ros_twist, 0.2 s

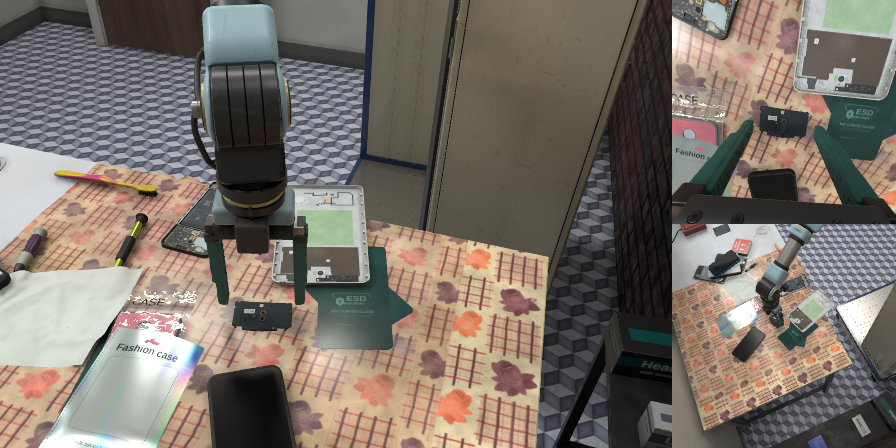R 856 -92 37, -1 -1 -100, -32 95 0, 76. Camera 1304 131 551, -74 -22 -64, -30 95 2

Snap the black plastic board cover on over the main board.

twist: {linear: {x: 0.007, y: 0.003, z: -0.063}, angular: {x: 0.00, y: 0.00, z: 0.00}}
gripper: {position: 0.076}
